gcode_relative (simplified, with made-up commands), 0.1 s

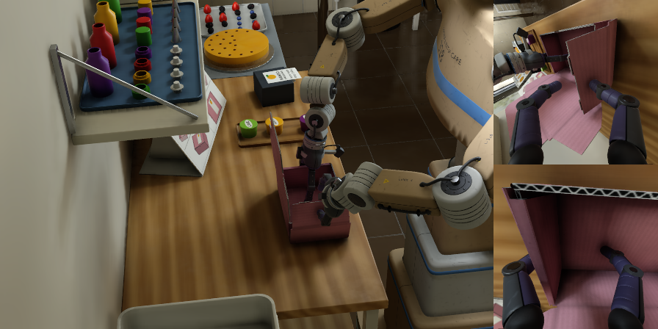R 436 -83 19, 19 1 -98, -3 100 1, 80, tips 0 -48 146, 0 48 147. L 424 122 139, 15 -74 -66, 14 67 -73, 44, tips 0 30 146, 0 -30 146. Base. Camera 660 1454 1237, -4 -81 -59, -99 9 -6

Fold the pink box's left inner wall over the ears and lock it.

T1 G91 G1 X0.0 Y0.0 Z0.0 A0.0 B0.0 C0.0 S95.9
T2 G91 G1 X0.5 Y20.9 Z-0.5 A0.0 B0.0 C0.0 S43.7
T2 M100 (thumb) 0.0 1.0 1.2
